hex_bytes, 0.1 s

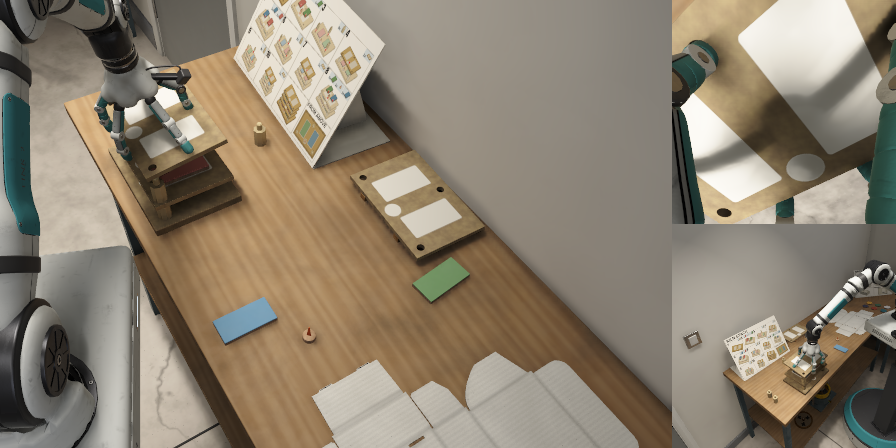R -320 832 914, 10 99 6, -84 12 -53, 137, tips 0 -81 146, 107 -35 135, 43 60 147, -43 60 147, -104 -34 137. Base. Camera 984, 3 77 64, 100 -4 0

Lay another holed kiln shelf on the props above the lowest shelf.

80380882D8127F07F33AA800800800800800800800800800800800800800800800800800800
